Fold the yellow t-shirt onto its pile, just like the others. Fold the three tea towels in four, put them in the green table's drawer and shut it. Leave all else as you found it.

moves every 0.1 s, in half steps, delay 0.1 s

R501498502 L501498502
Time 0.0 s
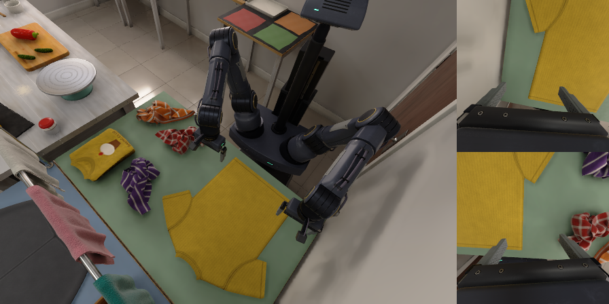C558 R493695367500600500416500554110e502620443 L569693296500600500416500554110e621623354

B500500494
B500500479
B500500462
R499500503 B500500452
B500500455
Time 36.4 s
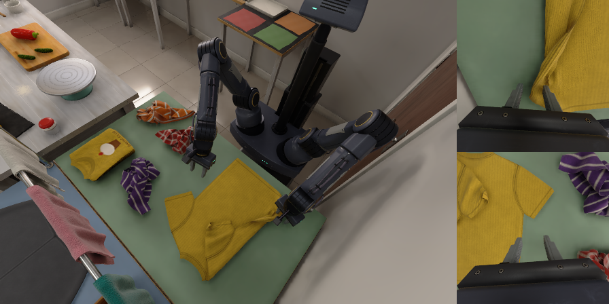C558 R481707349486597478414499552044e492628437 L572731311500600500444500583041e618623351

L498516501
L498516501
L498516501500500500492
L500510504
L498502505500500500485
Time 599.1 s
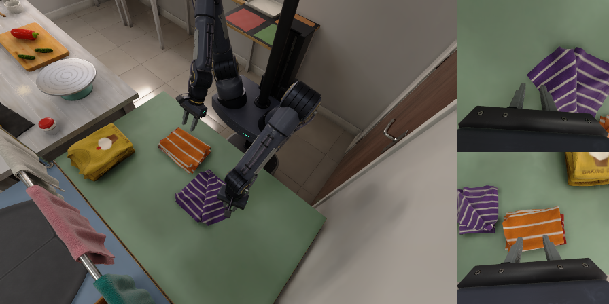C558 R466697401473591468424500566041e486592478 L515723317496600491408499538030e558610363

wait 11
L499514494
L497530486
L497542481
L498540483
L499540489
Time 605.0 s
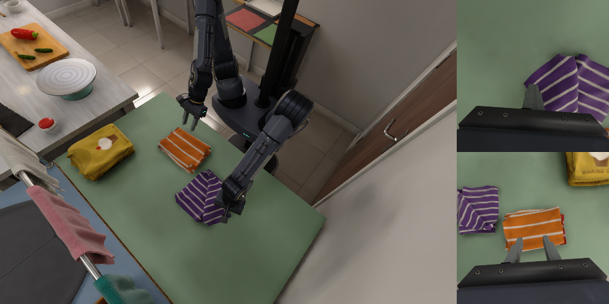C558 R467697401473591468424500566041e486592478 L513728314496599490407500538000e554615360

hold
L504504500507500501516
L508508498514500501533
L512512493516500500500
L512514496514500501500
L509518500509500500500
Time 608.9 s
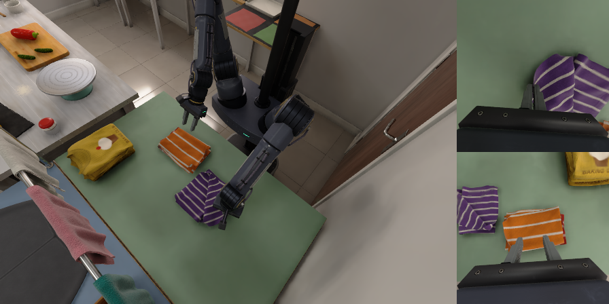C558 R466697401473591468424500566041e486592478 L511729314496600502407496538002e555619355

hold
hold
L490478503496500497500
L480460504493498492500
L472448506491498491500
L473450508490498490500
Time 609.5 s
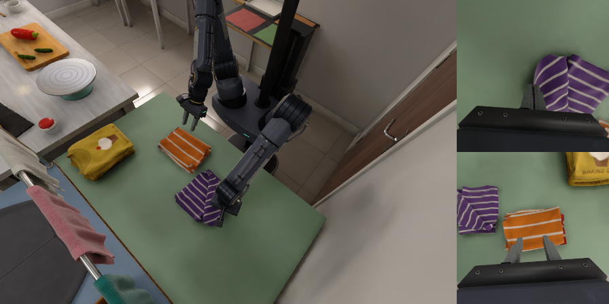C558 R466697401473591468424500566041e486592478 L508723314500600498407501537002e552616359

L470454507490498490500
L467460506490498490500
L462466505490500490500
L455470506488500491500
L452474508488502491500
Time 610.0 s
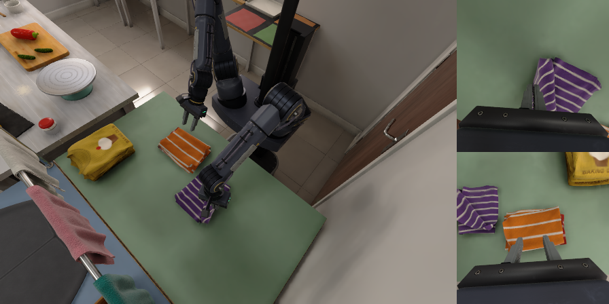C558 R466697401473591468424500566041e486592478 L498713315509599489407512535002e544615366

L452478508488502491500
L451480506488500491500
L449484507486500492500
L450492509486500492500
L450500513485502490500
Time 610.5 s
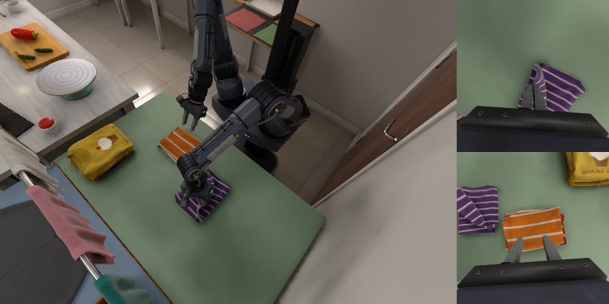C558 R466697401473591468424500566041e486592478 L485709317517596478409524534002e533619372

L451508515487502489500
L451510515488502491500
L453512514488500491500
L454514516486500492500
L457522517485502490500
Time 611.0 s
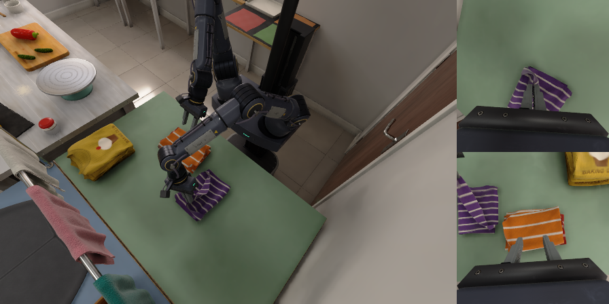C558 R466697401473591468424500566041e486592478 L472712321525591468412535532002e520630378

L461526516488502491500
L465530519488502491500
L468534520488502491500
L471538518489502492500
L477542517489502492500
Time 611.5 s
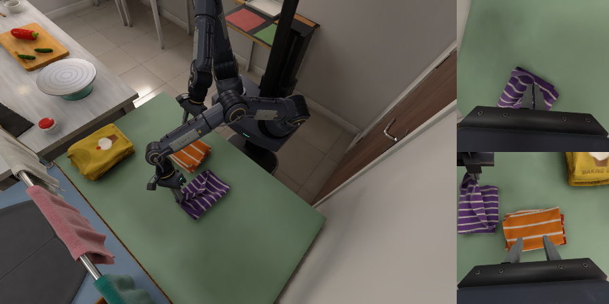C558 R466697401473591468424500566041e486592478 L463720325532585458416546529002e510644384

L485546515489502492500
L493544513492502493500
L498530508495500496500
L502510504
hold
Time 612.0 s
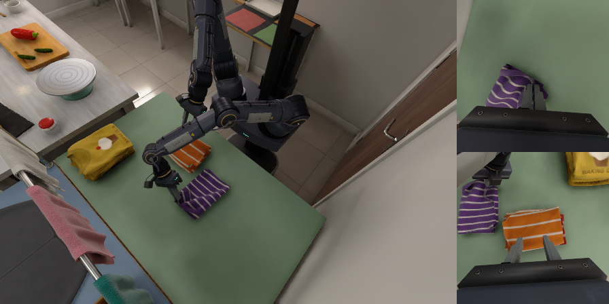C558 R466697401473591468424500566041e486592478 L460729328536581453419552526002e506654386

hold
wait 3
L504498498
hold
hold
hold
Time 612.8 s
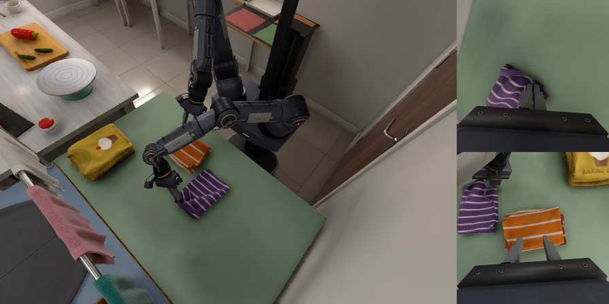C558 R466697401473591468424500566041e486592478 L460729328536581453419552526002e506653386

L497494499499500503500
L494492497
L491492496502500504500
L491494496502502504500
L490492494
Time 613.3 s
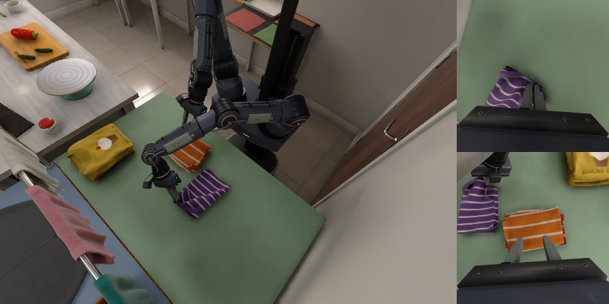C558 R466697401473591468424500566041e486592478 L458728327534582453417549527002e506654385

L491492496499502503510
L492494498501500502506
L494496501502500504511
L496500500
L497498499499502503518
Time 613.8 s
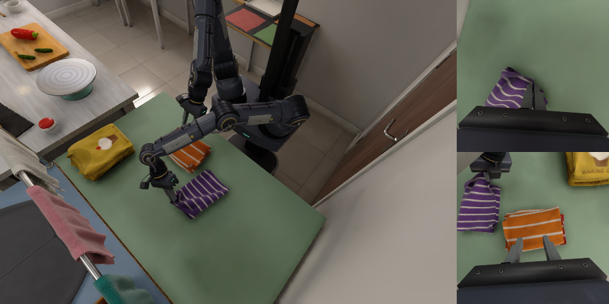C558 R466697401473591468424500566041e486592478 L456726326531583454416547528006e506656384

L498500501
L494496501500502504504
L480494502501504515500
L469484501502508529504
L471468505504510532500
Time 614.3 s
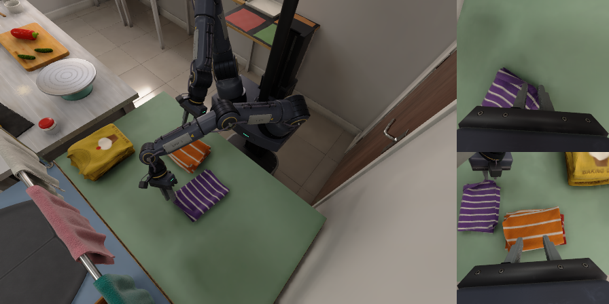C558 R466697401473591468424500566041e486592478 L451726326521586453413539531026e507651385

L484450509508508532503
L506442511510508527500
L526442515510508522503
L543446520509512516500
L556454524508514511503
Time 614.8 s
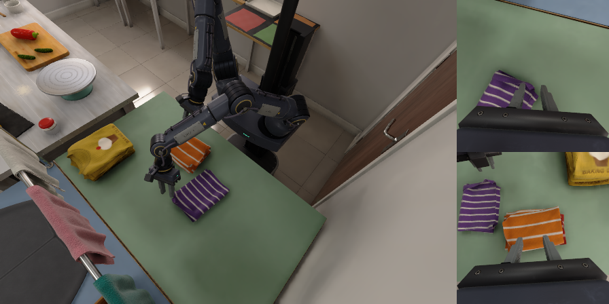C558 R466697401473591468424500566041e486592478 L453713329498591459410516540032e519627385

L563460525507514508500
L565462524507514508500
L567460523507516508500
L567460523506516506505
L565462524506514506500
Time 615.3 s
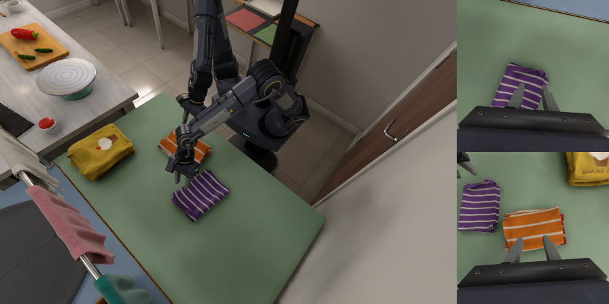C558 R466697401473591468424500566041e486592478 L469702335486592465416507553040e538608385

L561464524506514506500
L540476515505508504500
L517490507
L503500501500500500500
hold
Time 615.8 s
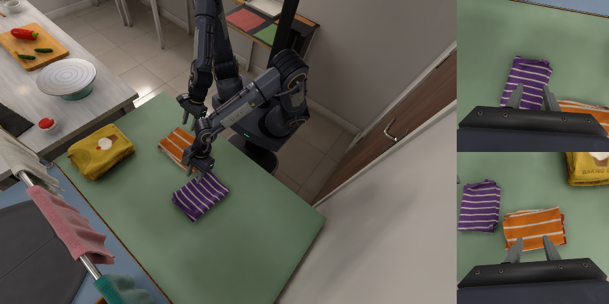C558 R466697401473591468424500566041e486592478 L478698338480593468419503559040e549602385

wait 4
L501498502
hold
hold
L510502506500514496500
L520506512500530491500
L526510513499538489500
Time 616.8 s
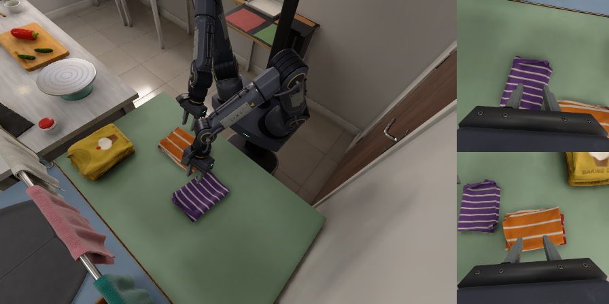C558 R466697401473591468424500566041e486592478 L478698339480593469423505563040e551601384

L525510516499538489503
L525510516499536489500
L524508514501538488500
L524510514501538488500
L525510516499538489500
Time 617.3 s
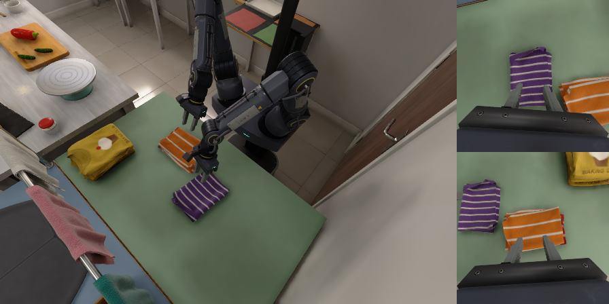C558 R466697401473591468424500566041e486592478 L484701342480595476449512585043e557601380

L525510516499536489500
L524508514499536489500
L526510513501538488503
L526510515501538488500
L525510516499536489500
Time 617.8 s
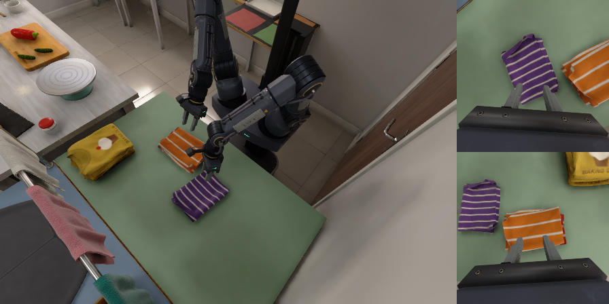C558 R466697401473591468424500566041e486592478 L490704346482597481482515597043e561601376

L524510514499536489500
L523514513499538489500
L520516512499538489500
L519520510500538491500
L516524509501538490500
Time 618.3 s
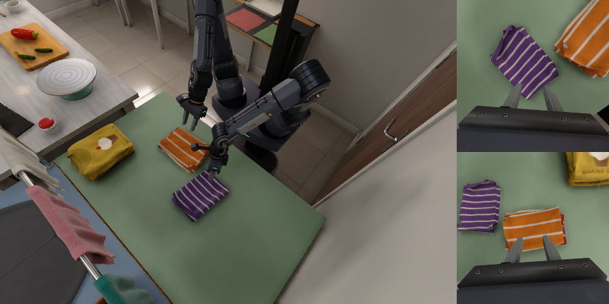C558 R466697401473591468424500566041e486592478 L496708349486598485516517597046e563602374

L515526508501536490500
L515526508500536491500
L515528508501538493500
L515526508501538493500
L515526508501538490500
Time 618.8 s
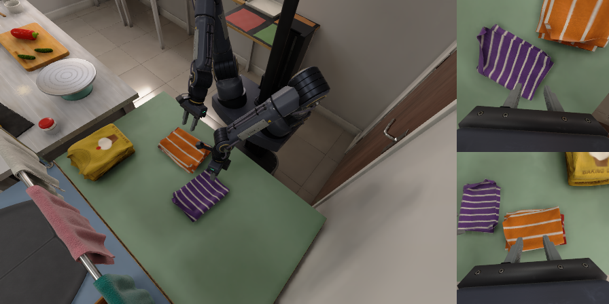C558 R466697401473591468424500566041e486592478 L500715351490599490548513586046e563605369

L515524508500534491500
L509516504500522496500
hold
L501498502
L501498502500500500500
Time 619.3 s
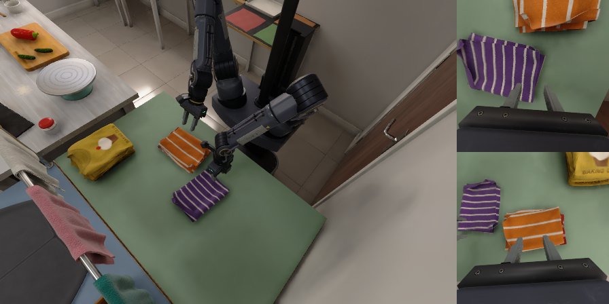C558 R466697401473591468424500566041e486592478 L502719352493599492565511575046e562606366

hold
hold
hold
hold
hold
L501500502
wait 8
L499516498502504499500
L499532494503510496500
L497542490503512496500
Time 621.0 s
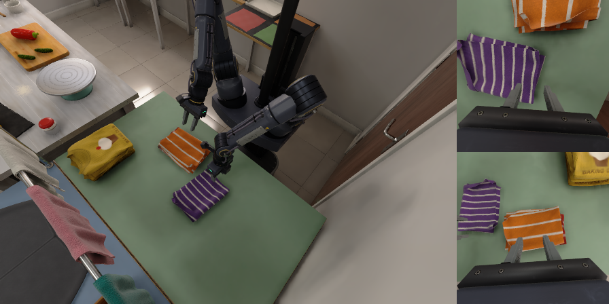C558 R466697401473591468424500566041e486592478 L501722351494600494568509573046e560608364

L498540492504512498500
L498534496
L499526498
L500522500
L501522502
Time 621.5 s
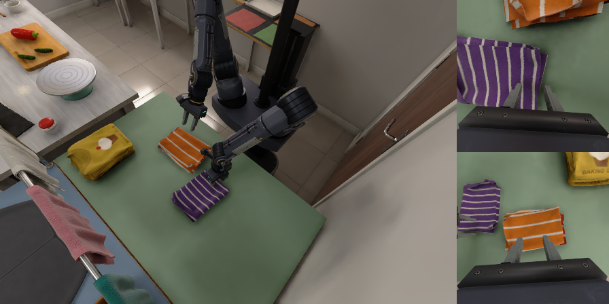C558 R466697401473591468424500566041e486592478 L501731350494600496572507569046e555614360

L501522502
L501520502
L500512500
L502504499500500500494
L500500500
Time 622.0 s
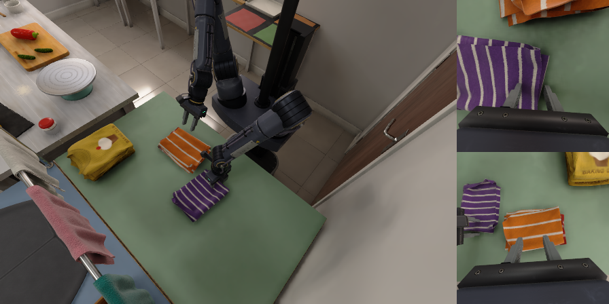C558 R466697401473591468424500566041e486592478 L501735350494600496572507569046e553616359

L500500500500500500489
L499500498
L499500498500500500487
L499500498
L499500498500500500494
